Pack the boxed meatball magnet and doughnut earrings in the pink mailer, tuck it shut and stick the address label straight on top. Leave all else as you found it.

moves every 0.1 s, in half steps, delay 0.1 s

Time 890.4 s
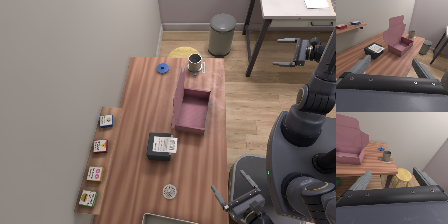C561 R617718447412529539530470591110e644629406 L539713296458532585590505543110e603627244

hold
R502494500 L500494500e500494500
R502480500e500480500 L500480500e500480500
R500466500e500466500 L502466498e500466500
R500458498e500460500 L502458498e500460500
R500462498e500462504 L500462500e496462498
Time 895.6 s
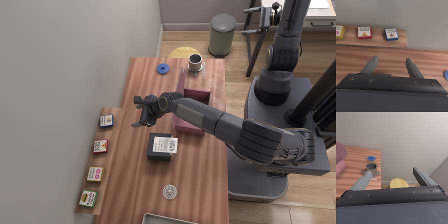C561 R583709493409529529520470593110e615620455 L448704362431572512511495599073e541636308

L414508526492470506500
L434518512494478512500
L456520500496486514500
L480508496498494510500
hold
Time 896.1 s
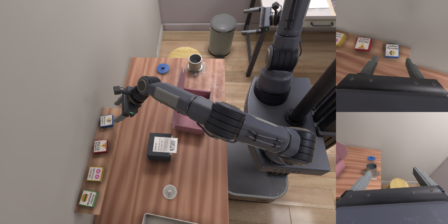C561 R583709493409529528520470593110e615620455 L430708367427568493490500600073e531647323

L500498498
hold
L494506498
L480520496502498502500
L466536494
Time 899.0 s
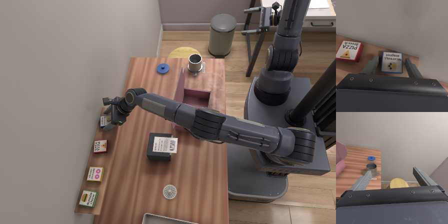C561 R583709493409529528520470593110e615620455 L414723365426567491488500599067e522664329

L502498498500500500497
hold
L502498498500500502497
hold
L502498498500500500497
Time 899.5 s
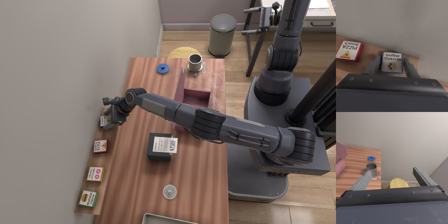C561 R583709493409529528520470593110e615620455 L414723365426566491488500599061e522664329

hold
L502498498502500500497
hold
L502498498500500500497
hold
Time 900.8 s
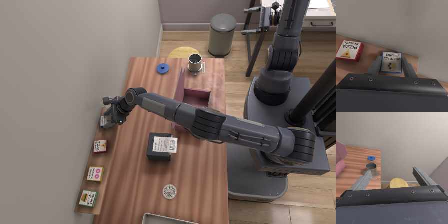C561 R583709493409529528520470593110e615620455 L417720365426567491488500599053e524659327

L572460486500504498500
L588476476500506498500e550420462
L598490470500506498500
L600496468500506496500
L604496469500508496500
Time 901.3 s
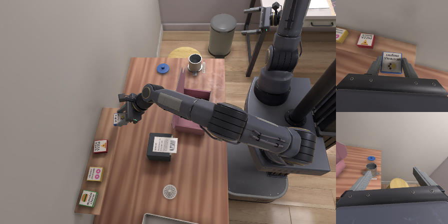C561 R583709493409529528520470593110e615620455 L438713361426567495493500600053e538639317

L602498469500508496500
L602498469500508496500
L604498469500508496500
L602496469500508496500
L600498470500508496500
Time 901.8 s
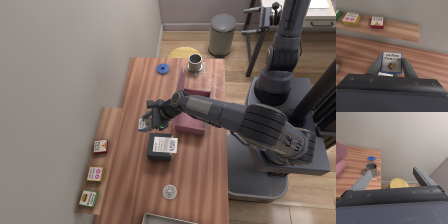C561 R583709493409529528520470593110e615620455 L466712353428569500501500600053e555625306

L602500473500506496500
L604504483500508496500
L604510495500510496500
L598522516500510496500
L584534540500508496500
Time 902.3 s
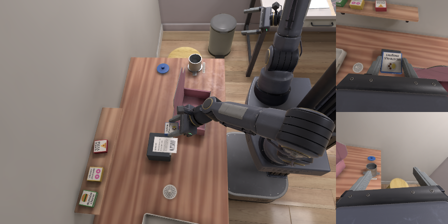C561 R583708493409529528520470593110e615620455 L494713349430571506509500600053e571619300

L564546562498508496500
L546552578498508496500
L528552586500506496500
L518552588502504498500
L514552590502504498500
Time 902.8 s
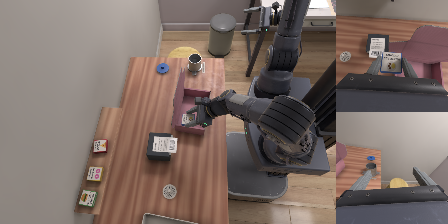C561 R583708493409529529520470593110e615620455 L507726368433574510515501599053e555624315

L514550590500506498500
L514550590500506498500
L514552590500506498500
L514552586
L514550584502504498500
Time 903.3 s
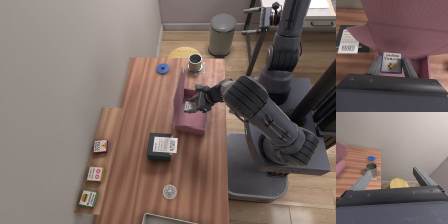C561 R583709493409529529520470593110e615620455 L510741393435575512519501598053e542637340

L512542574502506498500
L508530556
L506516530
L504504508
hold
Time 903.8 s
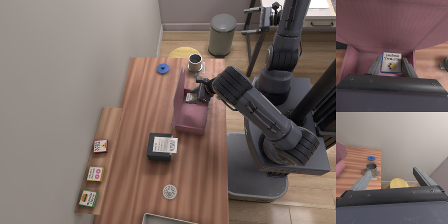C561 R583709493409529528520470593110e615620454 L512750408436575514522500598053e540645351

hold
L494522500
L486548502
L482562502
L482562500
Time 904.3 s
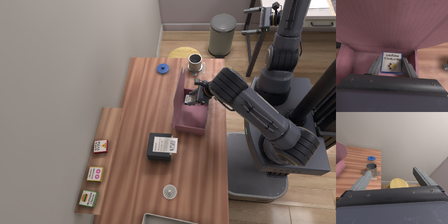C561 R583709493409529528520470593110e615620455 L510759409436576515522500598053e537652355

L488556500
L494546500
L496538500
L498530498
L500516498
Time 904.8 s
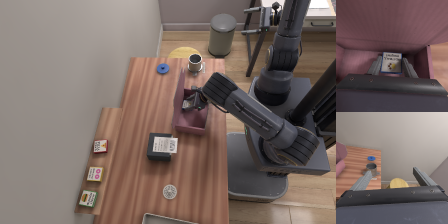C561 R583709493409529528520470593110e615620454 L507771410436575515522500598053e533662359

hold
hold
L502504498498500498517
hold
hold
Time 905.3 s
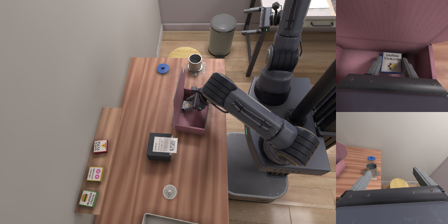C561 R583709493409529528520470593110e615620455 L507771410435575514522500598053e533662360

hold
hold
hold
hold
hold
L508468496
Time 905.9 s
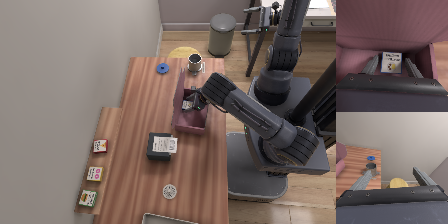C561 R583709493409529528520470593110e615620454 L507772410436576514522501598070e533663359

L514436494
L518414494
L520410488502500500500
L514412462
L506420436
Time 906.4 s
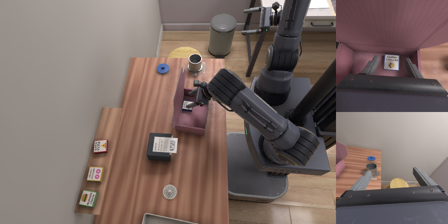C561 R583709493409529528520470593110e615620455 L511753407436575515522500597070e539645349

L496432418500498502500
L492442410
L488444406500498502500
L488446406500498502500
L488446404500498502500
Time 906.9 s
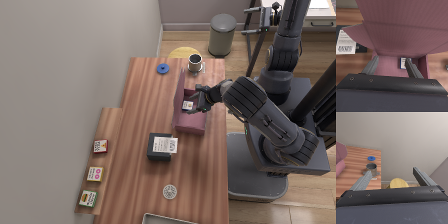C561 R583709493409529528520470593110e615620455 L509736385435574514521500598070e548630325

L488446404500498502500
L488446406500498502500
L486448408500498502500
L476450406500498502500
L466454408500498502500
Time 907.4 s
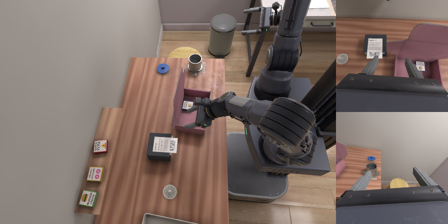C561 R583709493409529528520470593110e615620455 L505721359433573514520500598070e568620301

L454458414500496502500
L442462418500496504500
L432472426
L422478432500498502500
L412484440500496504500
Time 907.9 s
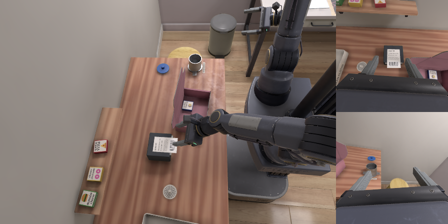C561 R583708493409529528520470593110e615620455 L490712337431572512517500598070e577619294

L408490446
L406492450500498504500
L404492452500498504500
L404494454500498504500
L404494452500496504500
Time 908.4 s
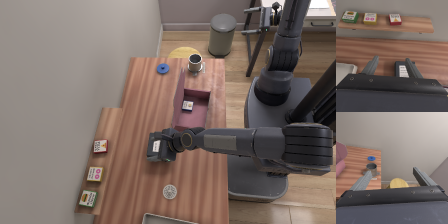C561 R583708493409529528520470593110e615620455 L464710323429570511515500599070e563625291

L404494452
L408494454500498504500
L408494454500498504500
L408494456500498504500
L422494462
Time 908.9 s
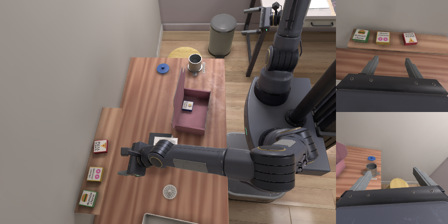C561 R583708493409529528520470593110e615620455 L437709310427568509512499599070e548640283

L440494470500498502500
L466496482
hold
hold
L504496502500500502500
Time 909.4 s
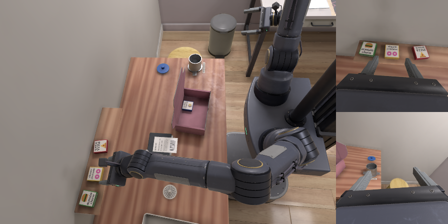C561 R583708493409529528520470593110e615620455 L426708305427567509511499599070e542647281

hold
hold
hold
hold
L484514502500498500500
L466532504498496500500
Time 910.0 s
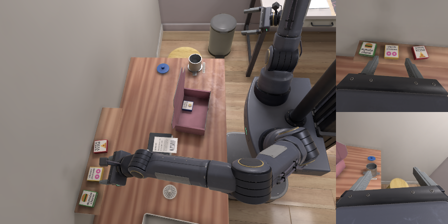C561 R583708493409529528520470593110e615620455 L425709305426567508511500599070e541648282

L458542506498496500500
L458538506
L464534502500498502500
L470530502
L472528502
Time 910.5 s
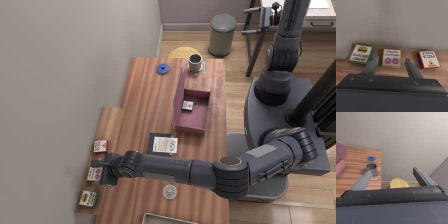C561 R583708493409529528520470593110e615620455 L414720306426567506508500600070e531659286

L474524502
L486514500
L498502500
hold
hold
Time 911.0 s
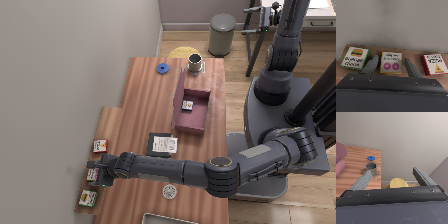C561 R583708493409529528520470593110e615620455 L410723307426567506508500600070e528664287

L502500500500500500497
hold
hold
hold
L502498498500500500497
hold
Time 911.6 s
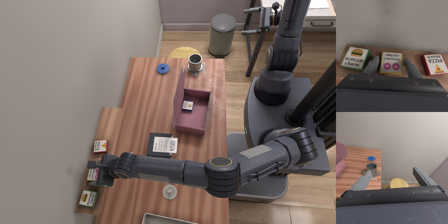C561 R583708493409529528520470593110e615620455 L410724307426567506508500600064e528664287

L502498500500500500497
hold
L502498500500500500497
hold
L502498500500500500497
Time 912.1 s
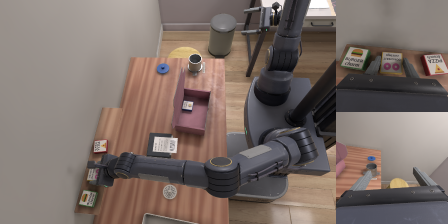C561 R583708493409529528520470593110e615620455 L410724307426567506508500600058e528664287

hold
L502498500500500500497
hold
hold
L502498498500500500497
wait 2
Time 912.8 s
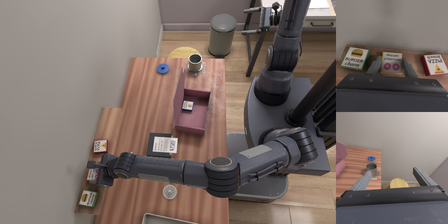C561 R583708493409529528520470593110e615620455 L410724306426567506508500600053e528664287

hold
L518474500
L538452500
L560450508
L578464520500502498500
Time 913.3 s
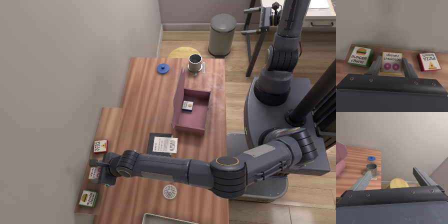C561 R583708493409529529520470593110e615620455 L417716307426567506508500600053e534655286

L592476532
L600490540500502498500e558418520
L606494545500504496500e560422530
L604496543500504496500e560432532
L606496545e562440534
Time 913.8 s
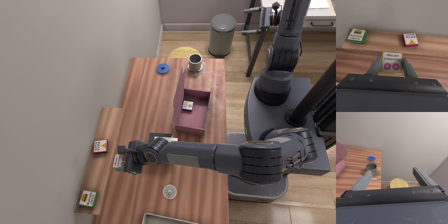C561 R583709493409529529520470593110e615620455 L444713318428568508511500599053e551633291

L604496545500504496500e560446532
L606496545e562452530
L606496545500504496500
L606498545
L604498545500502496500
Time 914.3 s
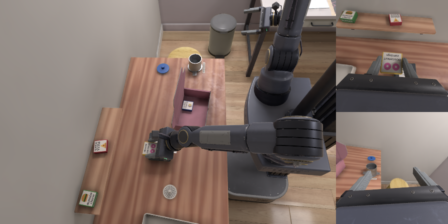C561 R583709493409529529520470593110e615620455 L472712329429570510514500599053e568621297

L602502551500504496500
L596508554498504498500
L590520562498504498500
L578530570500504496500
L562542578
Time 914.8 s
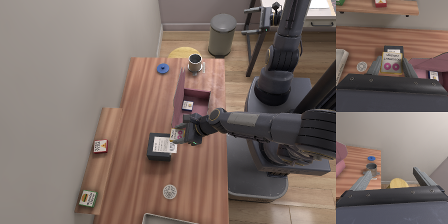C561 R583708493409529529520470593110e615620455 L498716345432572511517500599053e575618299

L548550582500502496500
L534558586500504496500
L522564586
L514566586500504498500
L510566584
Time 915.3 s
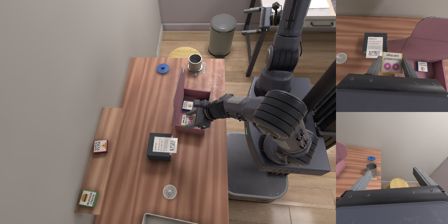C561 R583709493409529529520470593110e615620455 L506732369434574513520501598053e554625318

L510566584502502498500
L510566584502504496500
L508556570
L506544554
L506524530
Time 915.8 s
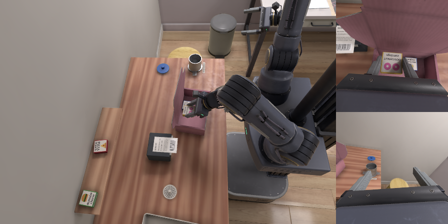C561 R583709493409529529520470593110e615620455 L508749390436575514521500598053e541639340

hold
L502498498
hold
L500502498
L494524498
